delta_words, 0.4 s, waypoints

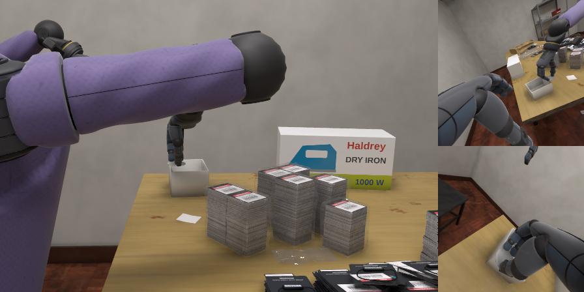R -91 232 954, -1 100 -1, -20 0 98, 19, tips 16 19 106, 26 54 107, 7 54 107. L -293 113 1110, 22 94 -26, -96 16 -21, 83, tips 17 11 104, 26 -92 107, 7 -92 107. Camera 326, 0 21 98, 100 -1 0

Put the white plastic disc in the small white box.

R right 8 up 2 away 54 cw 3 close 15t502514497i500493497m500496498 L right 0t500500500i500500500m500500499
